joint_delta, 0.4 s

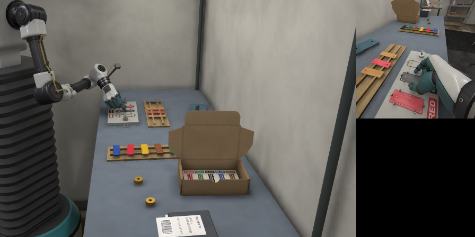R joints -13 20 107 -30 -108 152, 270 -481 36, 33 -48 -81, -80 -59 2, 18, tips 16 23 124, 15 69 125, 7 44 68, -10 42 60, -22 40 55. Torso joints 421. Base. Camera -1078 -1493 652, 82 43 -37, 48 -88 3

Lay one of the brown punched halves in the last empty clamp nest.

R589577414578518480502t499498500i500503500m500499505r500500502l500499503 B500500500
